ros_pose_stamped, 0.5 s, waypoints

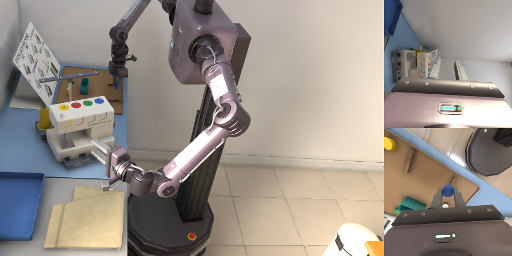R 283 -388 100, 0 0 -100, -43 90 0, 27. L 485 394 380, 56 -83 0, 0 -1 100, 32. Base. Camera 627 1388 1282, -33 -72 -61, -94 28 18
right_pose: {position: {x: 0.2825, y: -0.3881, z: 0.1003}, orientation: {x: -0.222, y: 0.975, z: -0.002, w: 0.002}}
right_gripper: {position: 0.0267}
left_pose: {position: {x: 0.4854, y: 0.3936, z: 0.3796}, orientation: {x: 0.678, y: 0.208, z: 0.209, w: 0.674}}
left_gripper: {position: 0.0323}
base: {forward: 0.0000, left: 0.0000, turn_left: 0.000}

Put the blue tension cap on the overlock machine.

right_pose: {position: {x: 0.3069, y: -0.2301, z: 0.1930}, orientation: {x: -0.319, y: 0.948, z: 0.001, w: 0.001}}
right_gripper: {position: 0.0000}
left_pose: {position: {x: 0.4856, y: 0.3941, z: 0.3794}, orientation: {x: 0.677, y: 0.208, z: 0.209, w: 0.674}}
base: {forward: -0.0001, left: 0.0000, turn_left: 0.000}
